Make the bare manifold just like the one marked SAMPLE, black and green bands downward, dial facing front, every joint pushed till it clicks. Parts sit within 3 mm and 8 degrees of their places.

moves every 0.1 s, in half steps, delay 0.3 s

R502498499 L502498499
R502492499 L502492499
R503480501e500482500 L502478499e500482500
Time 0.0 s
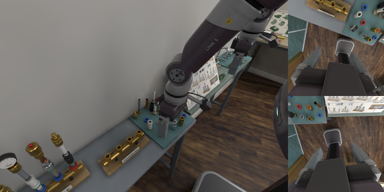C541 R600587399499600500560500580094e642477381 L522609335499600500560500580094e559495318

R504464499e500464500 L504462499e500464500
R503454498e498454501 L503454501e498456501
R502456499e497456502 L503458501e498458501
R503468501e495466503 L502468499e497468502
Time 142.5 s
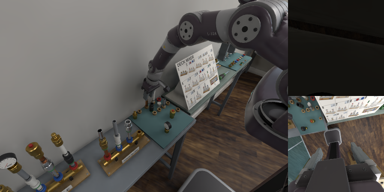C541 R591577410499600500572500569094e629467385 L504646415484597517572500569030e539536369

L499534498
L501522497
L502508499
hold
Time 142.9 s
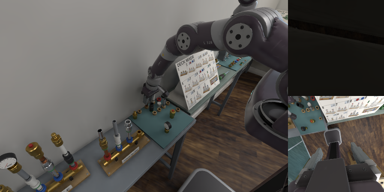C541 R591577410499600500572500569094e629467385 L504655415484597517572500569030e538544370

L502498499
L502498499500500500470
hold
hold
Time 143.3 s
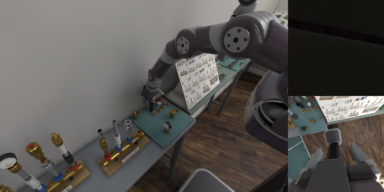C541 R591577410499600500572500569094e630467385 L504657415484597517572500569030e538547370

hold
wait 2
L501476497
L499448496
L498420487500496500500
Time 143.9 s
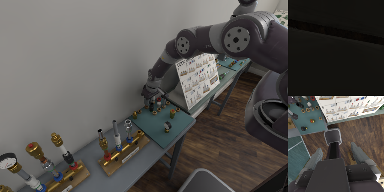C541 R591577410499600500572500569094e629467386 L504657415484597517572500569014e538547370

L495406474500490500500
L489400457500488500500
L484406443497488499500
L481414434497488499500
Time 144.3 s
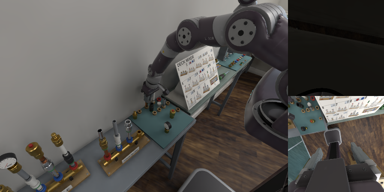C541 R591577410499600500572500569094e629467385 L504648414484597517571500570014e538538369

L478422426499486498500
L475430418499486498500
L475434414497486499500
L475438411498486501500
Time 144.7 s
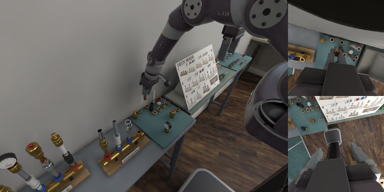C541 R591577410499600500572501569094e629467386 L501629404482597516565500576014e538518362

L473442408498488501500
L474450405497488499500
L472452403499486498500
L471458402499486498500
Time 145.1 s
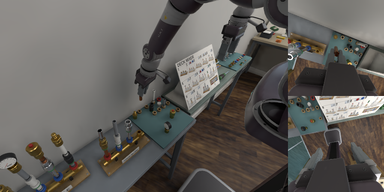C541 R591577410499600500572501569094e629467386 L495616387481597514558499582014e536503351

L470464403498488501500
L473474408498488501500
L477484417498490501500
L482498440498494501500
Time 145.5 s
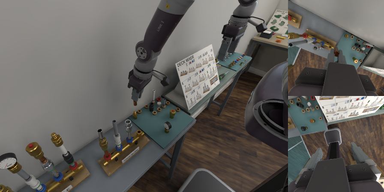C541 R591577410499600500572501569094e629467386 L490606367480597513550499586014e535493338

L489508462498496501500
L495508482
hold
hold
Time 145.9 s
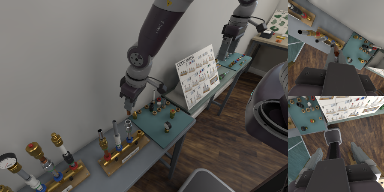C541 R591577410499600500572500569094e629467386 L484603351479597511545500589014e534490329

hold
hold
hold
hold
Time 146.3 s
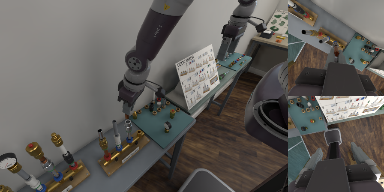C541 R591577410499600500572500569094e629467386 L483604349479597510544500590014e533491328

hold
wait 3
L504510499499500498500
L504520499
L504524499
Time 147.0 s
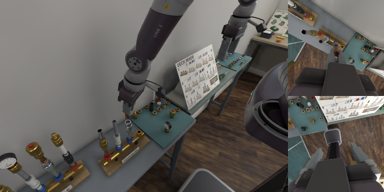C541 R591577410499600500572500569094e629467386 L484604349479597510544500590014e533491328

L503520498
L502514499
L502508499
L503506501
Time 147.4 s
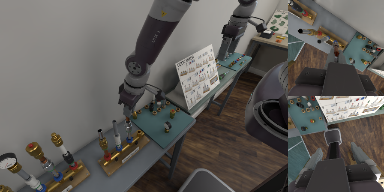C541 R591577410499600500572500569094e629467386 L484609349480597509544500590014e531493329

L504506499
L502508499
L502508499
hold
